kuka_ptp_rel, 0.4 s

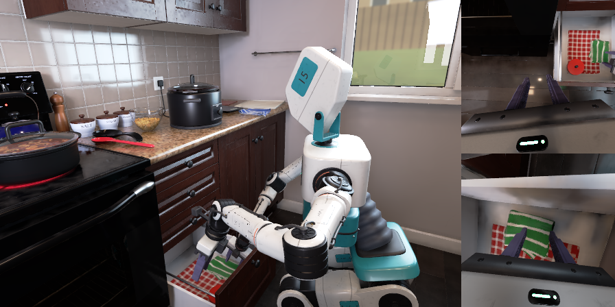R joints 49 11 -104 64 30 -67 10, 475 -130 232, 35 -27 -89, -87 24 -42, 60. L joints 107 80 -114 125 75 -66 -140, 443 341 580, 37 -5 -93, -13 -99 0, 45. Torso joints 19. Base. Camera 116 1051 1226, 27 -91 -31, -96 -27 -3

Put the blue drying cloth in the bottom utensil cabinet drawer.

R: PTP_REL {A1 4.55, A2 3.88, A3 0.11, A4 10.01, A5 2.97, A6 -5.01, A7 0.10}
